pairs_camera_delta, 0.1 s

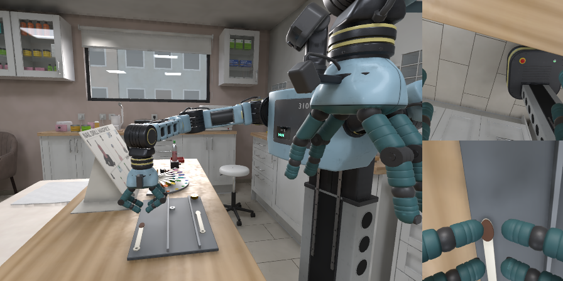R -191 206 640, 0 99 14, 99 -2 11, 12, tips 19 -14 109, 19 14 109, -19 14 109, -19 -14 109. L 156 48 257, -1 99 14, -42 -13 90, 112, tips 19 66 131, 19 -66 131, -19 -66 131, -19 66 131. Base. Camera 336, 1 -99 -13

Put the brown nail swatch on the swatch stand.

R: position x=+1 y=+17 z=-31 rotation rx=-0.2 ry=-4.0 rz=+0.0 index index_x=+0 index_y=+0 index_z=+0 middle middle_x=+0 middle_y=+0 middle_z=+0 ring ring_x=+0 ring_y=+0 ring_z=+0 | L: position x=+0 y=+0 z=+0 rotation rx=+0.1 ry=+0.0 rz=+0.0 | base forward=+0 left=+0 turn_left=+0.0
